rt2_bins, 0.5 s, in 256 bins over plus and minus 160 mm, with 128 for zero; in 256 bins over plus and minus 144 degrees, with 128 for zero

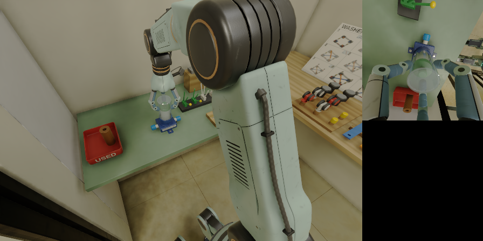R 476 -131 128, 0 0 -100, -86 52 1, 50, tips 0 -31 145, 28 17 146, -29 18 146. Camera 43 158 583, 51 -45 -73, -66 -75 0

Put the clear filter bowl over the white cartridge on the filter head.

0 129 128 123 128 128 126 192 128 128 128 128 128 128 128 128 128
